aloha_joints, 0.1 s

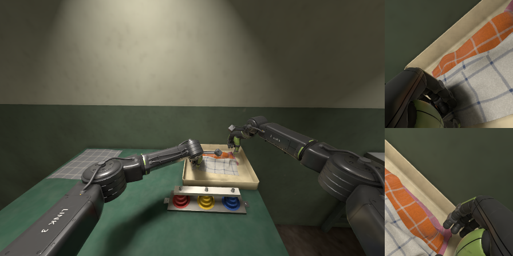R joints 94 26 -94 49 -89 53 -168, 710 -197 891, -1 7 -100, 97 23 1, 40, tips 15 19 125, 21 74 126, 4 74 125, -12 75 122, -28 77 109. L joints 84 9 -90 65 48 -64 64, 655 -7 820, 8 -1 -100, -100 4 -8, 14, tips 15 -32 124, 21 -61 125, 4 -61 125, -13 -62 122, -28 -64 109. Torso joints 306. Base. Camera 116 2 1306, 90 4 -44, 4 -100 0
[1.459, 0.151, -1.572, 1.132, 0.837, -1.112, 1.116, 0.14, 0.015, -0.032, 0.124, 0.021, -0.061, 0.125, 0.004, -0.061, 0.125, -0.013, -0.062, 0.122, -0.028, -0.064, 0.109, 1.638, 0.457, -1.639, 0.852, -1.559, 0.926, -2.937, 0.41, 0.015, 0.019, 0.125, 0.021, 0.074, 0.126, 0.004, 0.074, 0.125, -0.012, 0.075, 0.122, -0.028, 0.077, 0.109, 0.306, 0.000, 0.000, 0.000]

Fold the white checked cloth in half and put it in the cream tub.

[1.458, 0.145, -1.568, 1.110, 0.854, -1.103, 1.088, 0.22, 0.016, -0.027, 0.124, 0.021, -0.066, 0.125, 0.004, -0.065, 0.125, -0.013, -0.066, 0.122, -0.028, -0.068, 0.109, 1.637, 0.456, -1.639, 0.850, -1.558, 0.927, -2.938, 0.42, 0.015, 0.019, 0.125, 0.022, 0.074, 0.126, 0.004, 0.075, 0.125, -0.013, 0.075, 0.122, -0.028, 0.077, 0.109, 0.306, 0.000, 0.000, 0.000]
